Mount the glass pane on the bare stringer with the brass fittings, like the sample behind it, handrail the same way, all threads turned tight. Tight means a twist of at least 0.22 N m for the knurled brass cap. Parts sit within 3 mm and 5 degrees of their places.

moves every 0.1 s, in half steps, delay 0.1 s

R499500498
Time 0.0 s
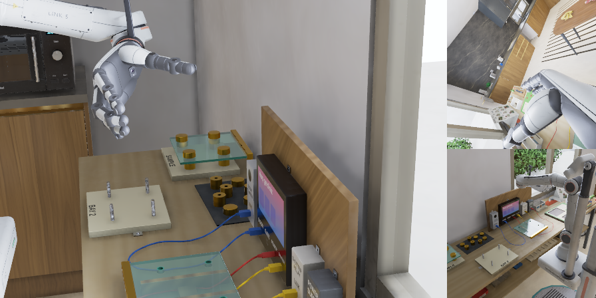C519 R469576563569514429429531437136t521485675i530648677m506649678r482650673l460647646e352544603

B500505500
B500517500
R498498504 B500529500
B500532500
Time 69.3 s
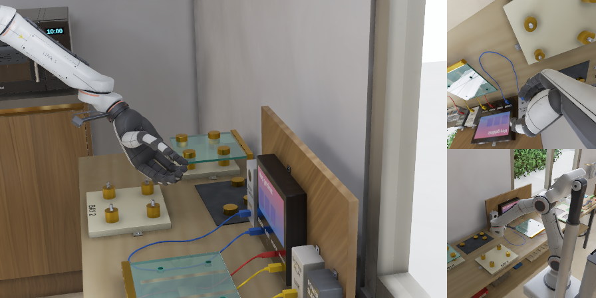C519 R465651659568507427514597522062t521525677i530608678m506608677r482609673l461612655e347553672

R516524398469542529500
R510534402474542530500
R504544408481540530500
R500552425487534525500
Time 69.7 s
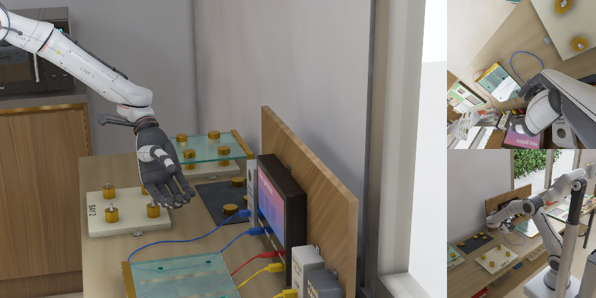C519 R467657637541501409494600498062t521525677i530608678m506608677r482609673l461612655e368567673

R499558461494520513500
R500552488
R498526501
R498506501501498497500
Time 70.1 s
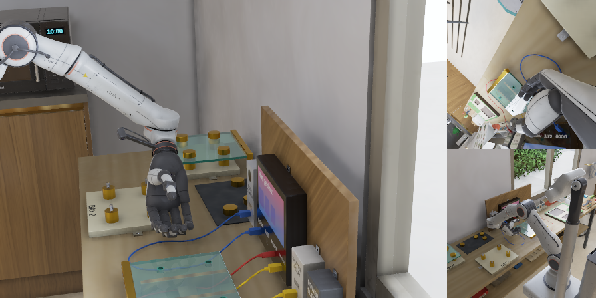C519 R466669629530500404484599495062t521525677i530608678m506608677r482609673l461612655e376576673

R499500498
hold
Rt498483500m500512501r500513501
Rt497479500m500514502r501514501
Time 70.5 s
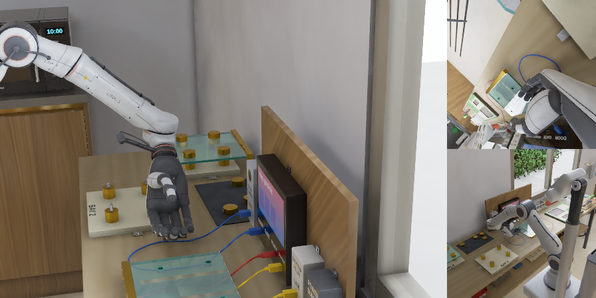C519 R466669629530500405485599495062t521525677i530608678m506609677r482609673l461612655e376575673

Rt497481500m501514502r501514501
Rt498487500m501514501r500514500
Rm500515500r499514499
Rm500515500r499514499
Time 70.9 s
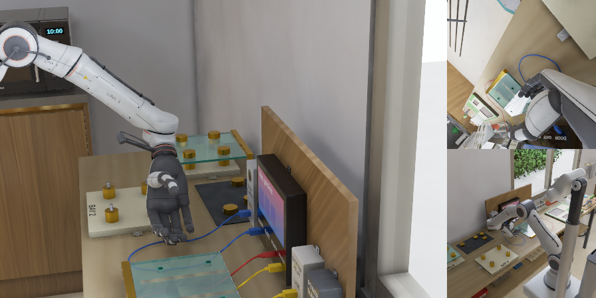C519 R466669629530500405485599496096t518501677i530608678m506628680r483630674l461612655e376575673

Rm500515499r499514498
Rm500515498r499514497
Rm500515498r500512497
Rm500512498r500508499
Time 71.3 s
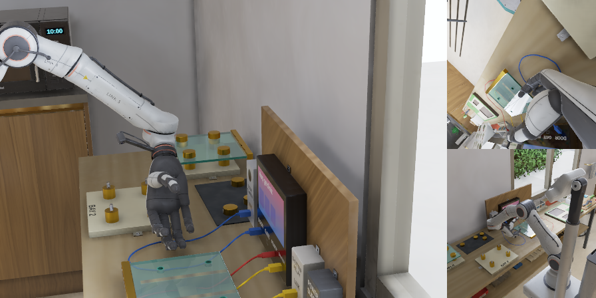C519 R466669629530500405485599496108t517499677i530608678m506648678r482648671l461612655e376575673

Rm500508499r500505500
Rr500504500
Rr500505499
R499500498r500505499
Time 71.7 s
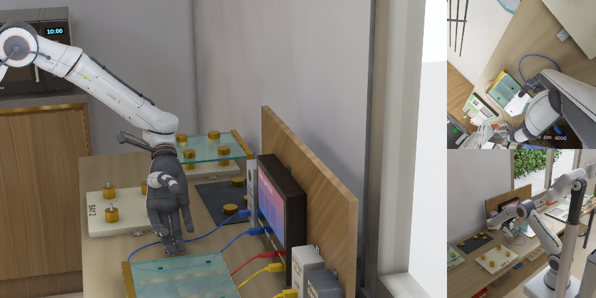C519 R466669629530500405485599496113t517499677i530608678m506658677r482656670l461612655e376575673

R499508494
R501516490
R500518488
R502516485
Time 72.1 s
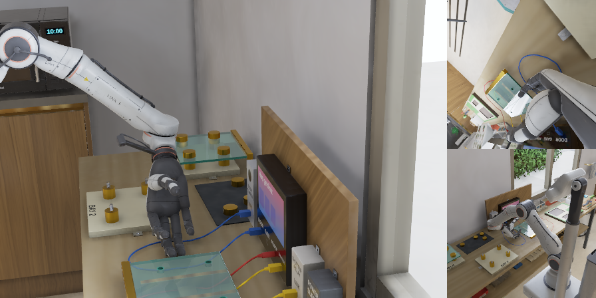C519 R467672628530500405485599495113t517499677i530608678m506659677r482660669l461612655e377577673

R504510472
R506506461
R507502455
R509498454
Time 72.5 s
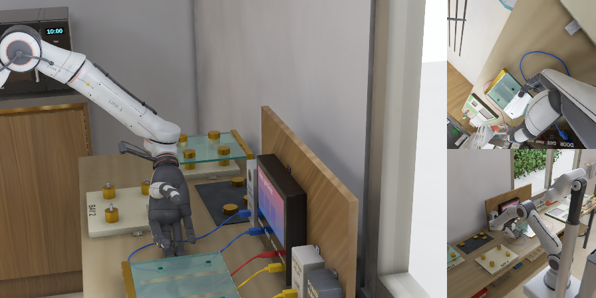C519 R468674621530500405485599495113t517499677i530608678m506658677r482660669l461612655e379578669

R508498453m499502499
R507498455
R507498458
R506500464
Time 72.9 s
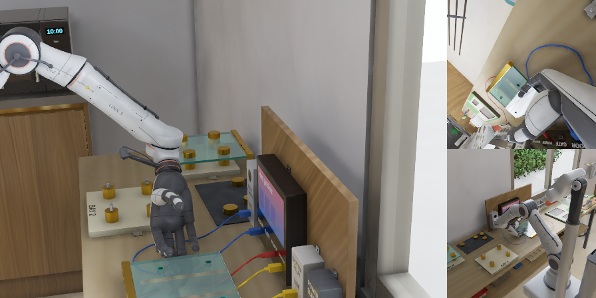C519 R471674612530500405485599496113t517499677i530608678m505659677r481660669l461612655e380578665

R502500480m500501500
Rr500501500
Rm501502500
Rr501502500
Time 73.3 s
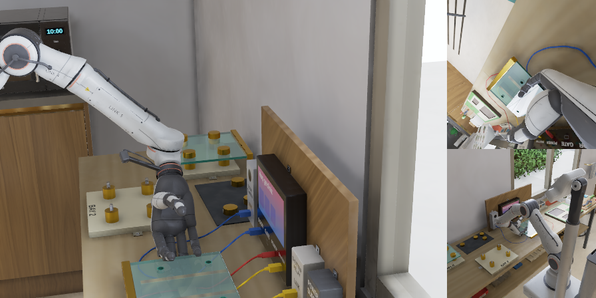C519 R471674608530500405486599496114t517499677i530608678m506659677r481660670l461612655e380578664

Rt504502500i500514500m500486501r502490503l500514500
Rt504508500m500480501
Rt503510500m500480501
Rt501502500i500499500m500496501l500510497
Rt501505501i500493500m500494502r501495502
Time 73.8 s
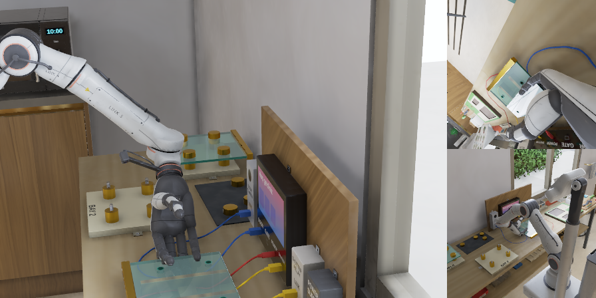C519 R471674608530501405485599496107t521507677i530618678m506652677r482653672l461620657e380578664

Rt501516501i499487499m500490502r501494502
Rt502530499i499483498m500485502r500492502
Rt501526498
Rt501523495i500485497m500477500l500507499
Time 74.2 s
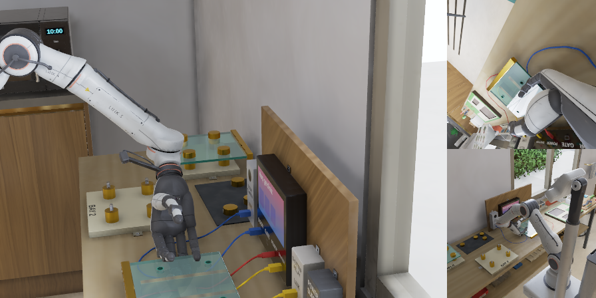C519 R471674608530500405486599496078t523528677i529602677m506652678r482652672l461620656e380578664

R499496498t498479500i501522501m500476501r500477502l500506499
Rm500472501r500473501
Rm500469500r500474500l501508498
Rt500491500i500512500m500466499r501474500l500513496
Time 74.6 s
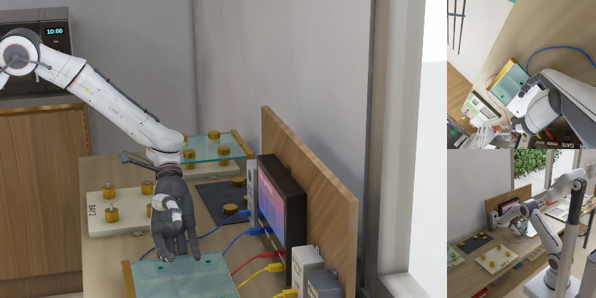C519 R471674608530501405485599496094t521515677i530613678m505648677r481643672l461617658e380578664

Ri500512500m501462499r501473500l499516496
Ri500512499m501459497r502470499l499518495
Ri500511499m502456496r502468498l498521494
Ri500512499m502452495r502465498l498522493
